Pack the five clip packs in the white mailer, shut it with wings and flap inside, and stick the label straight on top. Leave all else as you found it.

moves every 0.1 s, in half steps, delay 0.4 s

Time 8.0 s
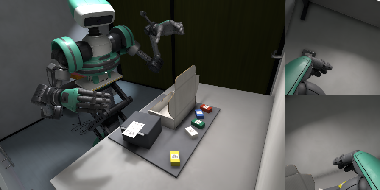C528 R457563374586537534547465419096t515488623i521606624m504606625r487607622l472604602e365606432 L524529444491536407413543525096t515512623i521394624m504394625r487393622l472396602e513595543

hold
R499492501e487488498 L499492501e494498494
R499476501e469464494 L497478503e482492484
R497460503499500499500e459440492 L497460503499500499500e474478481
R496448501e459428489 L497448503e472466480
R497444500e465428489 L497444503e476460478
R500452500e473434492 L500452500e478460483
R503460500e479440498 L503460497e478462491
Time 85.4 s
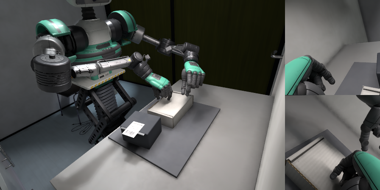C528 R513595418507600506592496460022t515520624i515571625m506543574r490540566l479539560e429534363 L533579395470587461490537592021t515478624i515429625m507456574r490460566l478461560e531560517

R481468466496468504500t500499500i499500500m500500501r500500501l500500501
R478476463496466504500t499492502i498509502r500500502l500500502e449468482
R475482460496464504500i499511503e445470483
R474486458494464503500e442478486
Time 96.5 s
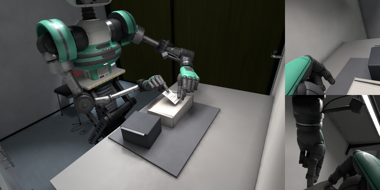C528 R517586415547529417512404473000t516540623i519550625m507545563r490543556l478542551e414594423 L530585399470587460488538592021t515478624i515429625m507456574r490460566l478461560e529562523

R501504499 L496518501
R501504499 L499518501
R500504500 L499514501
L499510501
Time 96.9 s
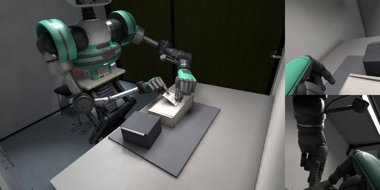C528 R517588415549528417512404475000t516540623i519550625m507545563r490543556l478542551e414594422 L527589400470587461488537592021t515478624i515429625m507456574r490460566l478461560e528563525

L499510501t499501500
hold
Lt499504501
L500506500t498506501
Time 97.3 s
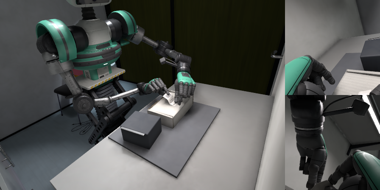C528 R517589414550527418511404475000t516540623i519550625m507545563r490543556l478542551e414594422 L527592401471587461489537592019t516477624i515429625m507456574r490460566l478461560e527564525

Lt498507501
hold
Rt503507498i500490496 Lt498508501
R500500500t501502499i500497499 Lt498509501
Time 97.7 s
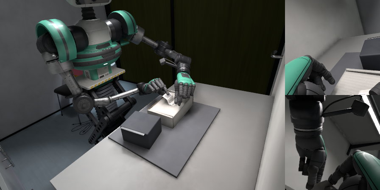C528 R517589415550527418511404475000t517540623i519550625m507545563r490543556l478542551e414594422 L527593401471587461489537592016t516474624i515429625m507456574r490460566l478461560e527565525

Rt500499500i500501500 Lt497509501
Rt500499500 Lt497510501
R500500500t500498500i500502500 L499506501500500500500
Rt500497500i500502500 Lt497511501
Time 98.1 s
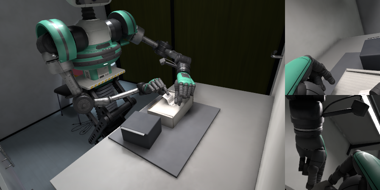C528 R517589415550527418511404475000t516540623i518550625m507545563r490543556l478542551e414594422 L527593401471587461489537592017t516474624i515429625m507456574r490460566l478461560e527565525

Rt500494500i500507500m500499502r500499501l500499501
R500500500t500492501i499508500m500499505r500500503 Lt497512502
Rt499492501i498506500m500500506r500499504l500499504
Rt499494501i498503500m500500506r500497505 Lt497513501
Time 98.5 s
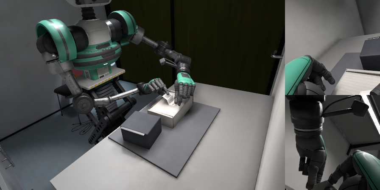C528 R517590415550527418511404475000t516539623i518552625m507545563r490543556l478542551e413594422 L527593401471587461489538592017t515475624i515429625m507456574r490460566l478461560e527565525

Rm500499505r500497504l501499506 Lt497513501
R497500503t499498500m500499504r500498503l501500503
R494500503t499499500i499500500r500500502l500500503 Lt497514501
R493500504m500500502r500500502l500500502
